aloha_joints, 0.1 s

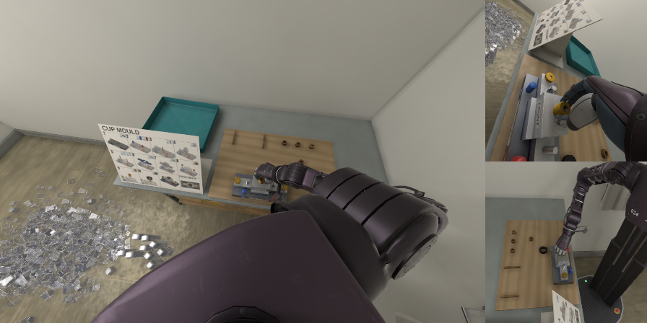R joints -32 51 -13 125 19 -39 19, 291 -221 135, 4 -1 -100, 92 40 4, 22, tips 12 21 104, 18 56 105, 3 56 106, -10 50 102, -23 52 92. Torso joints 926. Base. Head -28 62. Camera 106 -33 768, 42 -22 -88, -47 -88 0
[-0.559, 0.890, -0.221, 2.186, 0.332, -0.685, 0.332, 0.27, 0.012, 0.021, 0.104, 0.018, 0.056, 0.105, 0.003, 0.056, 0.106, -0.010, 0.050, 0.102, -0.023, 0.052, 0.092, 0.926, 0.000, 0.000, 0.000, -0.487, 1.082]

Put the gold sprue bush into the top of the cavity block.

[-0.550, 0.881, -0.231, 2.172, 0.328, -0.678, 0.326, 0.08, 0.013, 0.032, 0.102, 0.017, 0.049, 0.104, 0.003, 0.052, 0.104, -0.010, 0.050, 0.102, -0.023, 0.053, 0.092, 0.926, 0.000, 0.000, 0.000, -0.486, 1.082]
